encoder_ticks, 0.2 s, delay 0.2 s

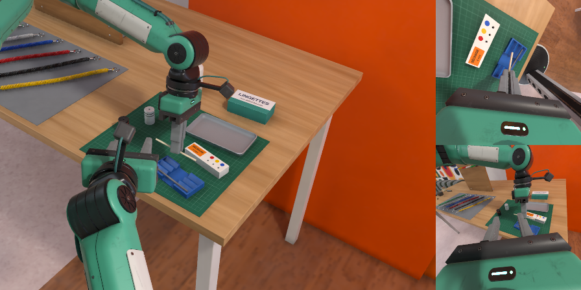R joints 57 7 -79 122 -152 43 34, 356 261 999, 13 96 -26, 99 -14 0, 40. L joints 106 82 -118 117 104 -73 5, 435 394 876, -8 -29 -95, -43 -85 30, 3. Torso joints 583. Camera 415 -377 1552, 10 75 -65, 99 -8 7
2694,2128,1147,3433,317,2541,2436,40,3252,2983,707,3384,3226,1218,2101,3,583

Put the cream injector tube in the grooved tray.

2694,2127,1147,3433,317,2542,2436,40,3228,2993,705,3444,3082,1297,2026,0,583
